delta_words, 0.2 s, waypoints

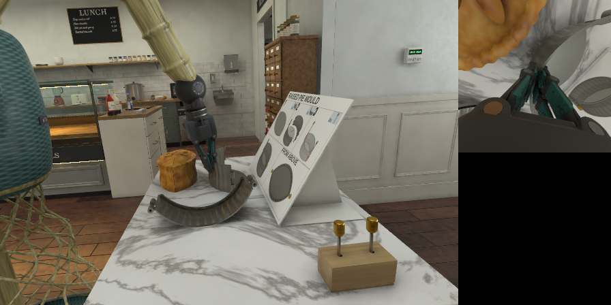R -73 247 781, 16 99 6, 92 -17 36, 5. Camera 316, -1 26 96, 100 6 0

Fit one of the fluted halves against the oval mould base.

R right 1 down 2 tipaway 0 close 5
